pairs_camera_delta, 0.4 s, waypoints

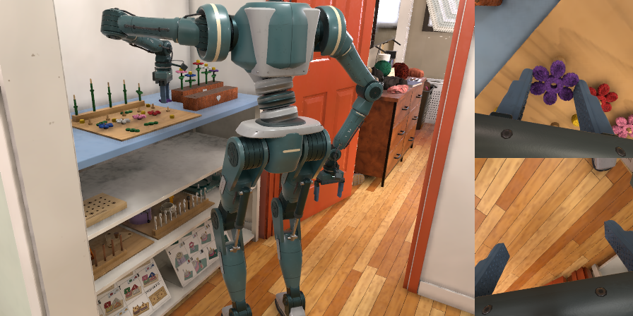R 406 171 1759, -1 93 36, -93 12 -34, 110. L -305 -250 1661, -1 93 36, -6 36 -93, 47. Base. Camera 1283, 1 -93 -36

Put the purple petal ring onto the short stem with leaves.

R: position x=+0 y=+0 z=+0 | L: position x=-98 y=-83 z=+24 rotation rx=-0.1 ry=-4.4 rz=-1.3 grip=-11 | base forward=+0 left=+0 turn_left=+0.0
